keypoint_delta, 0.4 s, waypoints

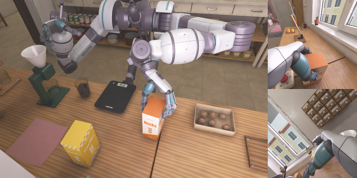R -333 354 725, 75 17 -64, -61 -20 -77, 119, tips 21 -14 152, 30 130 154, 6 130 155. L 58 559 443, -22 84 -50, -92 0 40, 65, tips 22 -15 153, 30 -100 155, 6 -101 154. Camera 697, -4 70 72, 100 5 0

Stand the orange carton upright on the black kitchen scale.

R500500500500500500500500500 L499487501516501493486500506t501483499i500512499m500508499
